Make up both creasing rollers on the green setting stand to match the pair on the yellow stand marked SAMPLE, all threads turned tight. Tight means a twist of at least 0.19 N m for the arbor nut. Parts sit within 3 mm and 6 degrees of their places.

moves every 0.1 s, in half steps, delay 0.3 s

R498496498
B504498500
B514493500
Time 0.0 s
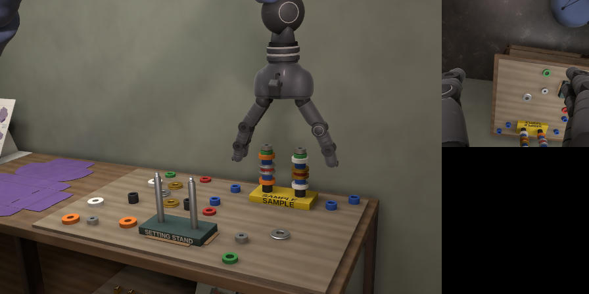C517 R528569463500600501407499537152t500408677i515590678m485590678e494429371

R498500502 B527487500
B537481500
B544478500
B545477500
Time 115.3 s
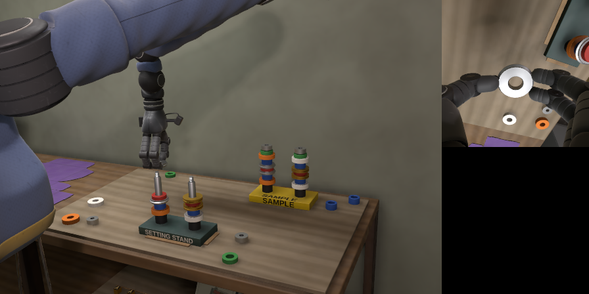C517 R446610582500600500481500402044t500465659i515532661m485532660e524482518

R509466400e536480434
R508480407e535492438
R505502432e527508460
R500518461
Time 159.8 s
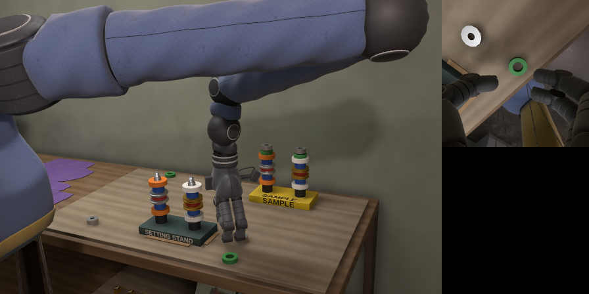C517 R499636505500600500525500403047t500464659i515534660m485534660e559507427

R496496499
R498498498
R498512498
R496538499
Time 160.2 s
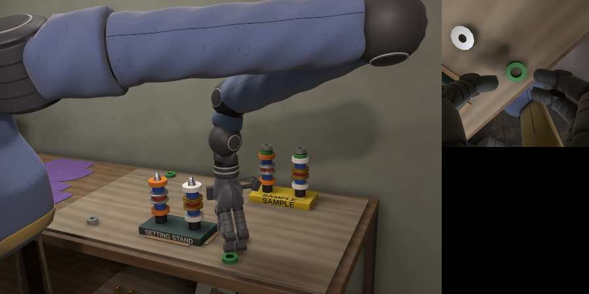C517 R499638505500600500525500403047t500464659i515534660m485534660e559508427

R496550499t500508500i500492500m500495500
R496546499t500510500i500490500e502536500
R498530498t500506500i500495500m500495500e502534489
R497512496t500503500i500496500m500495500
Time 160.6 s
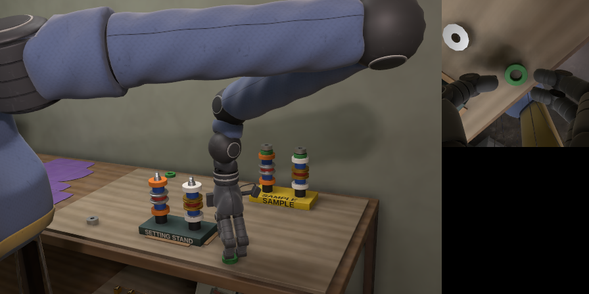C517 R499645505500600500525500403044t500466659i515533660m485533660e559511430

Rt500499499i500498499m500498499
Rt500505497i500494498m500495498
Rt500510495i500491496m500492496
Rt500508496i500493497m500494497e500510488
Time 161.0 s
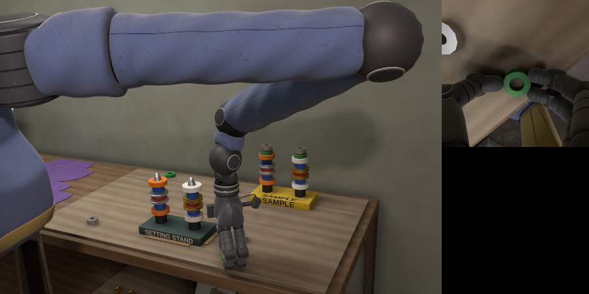C517 R499649505500600500525500403032t500472658i515526660m485527660e560515430

R498498500t500508497i500492497m500494498
Ri500491497
Rt500509497i500490497m500493498
Rt500507497i500491497m500494498
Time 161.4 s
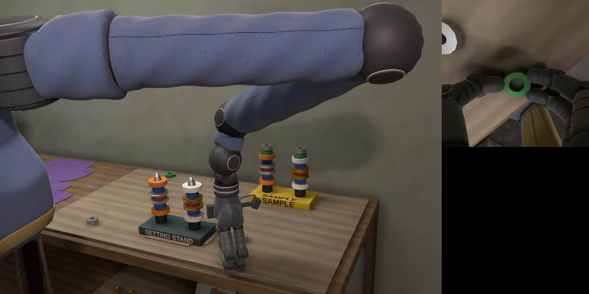C517 R499650505500600500525500403030t500474657i515525659m485526659e560516429

Rt500508497m500493498
R496496501t500510496i500490496m500492497
R498490500t500508497i500491497m500493498e501510484
R498480498t500507498i500492497m500494498
R497466496m500495498
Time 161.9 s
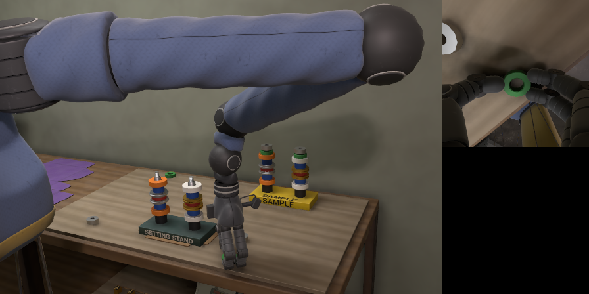C517 R499649505500600500525500403029t500474657i515525660m485526659e560516430

R495444503t500506498
R490418510
R485404517
R479400527t500508497i500491496m500493497e500464510
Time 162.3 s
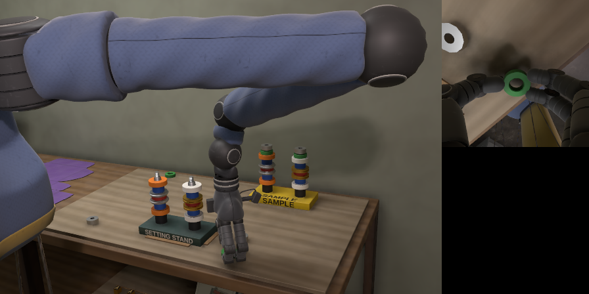C517 R499642505500600501525501403030t500473658i515525660m485526660e559515426

R474408536t500509496i500490496e500458531
R468410543498500500500e499454545
R463416550t500510497i500489496m500492497e496452560
R458426555e493454569
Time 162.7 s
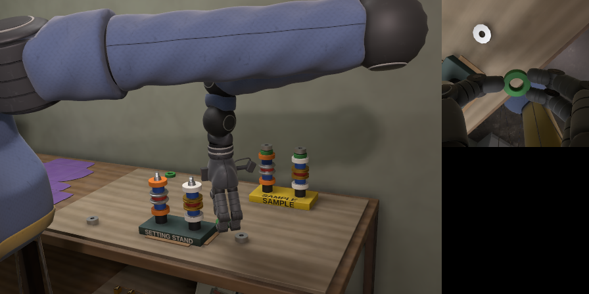C517 R495622510500600501525501403029t500474657i515525660m485526660e559508429

R455432560e490452573
R450440567e482440585
R447456572e475424591
R447472574t500508497i500491496m500493498e470432594
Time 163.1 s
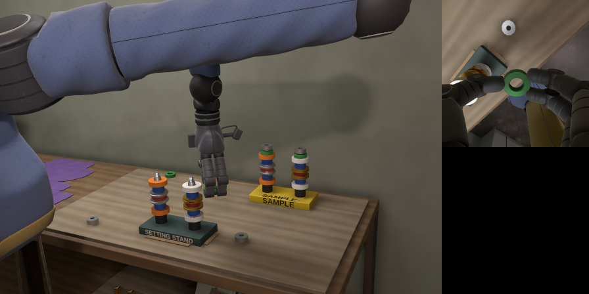C517 R487606522500600501524500403029t500474658i515525660m485526660e557496445

R456494558t500506498i500492496m500494498e477470572
R472518534m500495498e490504543
R488526511i500491496m500494498
R496512501t500508497
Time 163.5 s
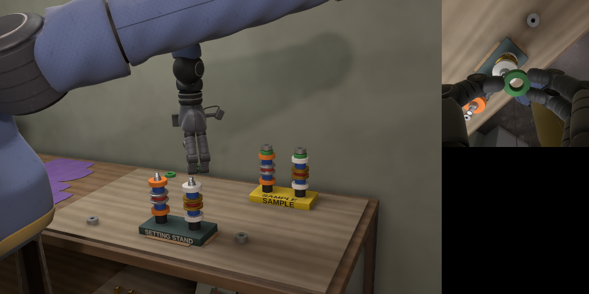C517 R476600537501600500524500403029t500474658i515525660m485526660e551482467

R498500498t500507497
Rt500506498i500492497m500495498
hold
R496502501
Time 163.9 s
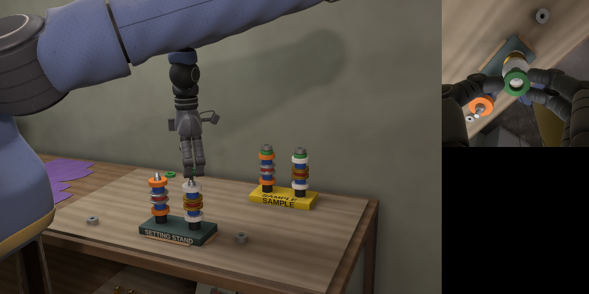C517 R475604538500600500524500403029t500474658i515525660m485526660e550484470

R498512500
R500520500t500504499i500493497m500496499
R500522498t500503499i500494497m500497499
R498522498i500495497m500498499
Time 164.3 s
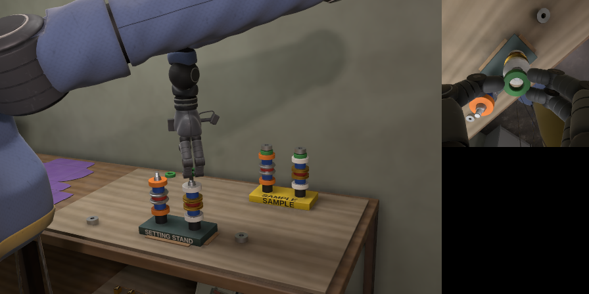C517 R475605539500600500524500403030t500473658i515525660m485526660e550485470

R496520499t500502499i500496498
R496512499t500501500i500498499m500499500
R496506499t500501500i500500501m500500501
Rt500499500i500502501m500501500
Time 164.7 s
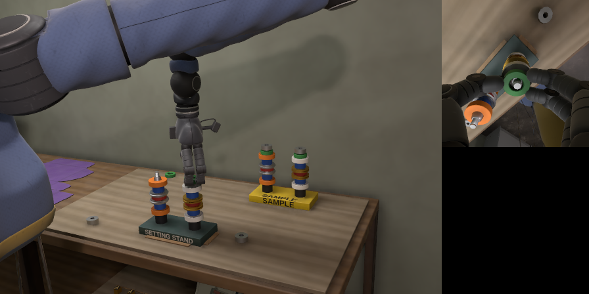C517 R475610539500600500524500403030t500473659i515525660m485526660e551488472

Rt500497500i500503500m500503500
R498500498t500496500i500504500m500504500
Rm500503500
Rt500497500m500503500
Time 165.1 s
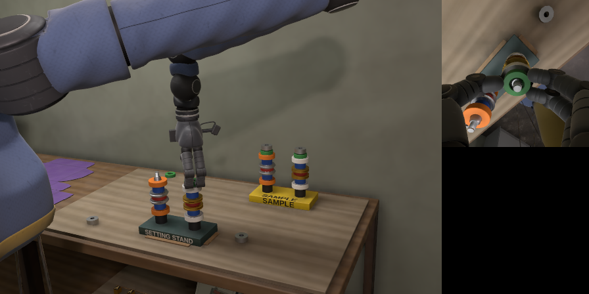C517 R475611539500600500524500403034t500471659i515526660m485527660e551489472

Rt500499500i500502501
R498486498t500496500i500508500m500506500
R498460498i500509500m500507500e502482481
R494448509i500505500m500503500e496470491
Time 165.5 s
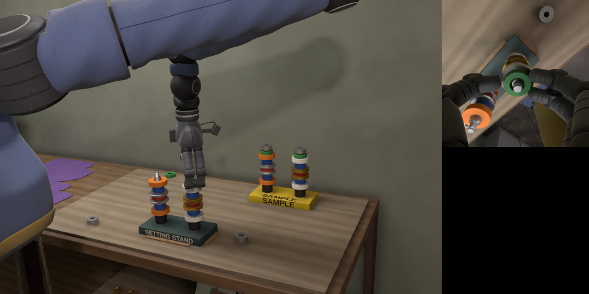C517 R475611539500600500524500403039t500468659i515528660m485530660e551489472

R488454531i500501500e490472512
R481470561i500498500e482482544
R475488589m500499500e474488573
R471506602e466496588
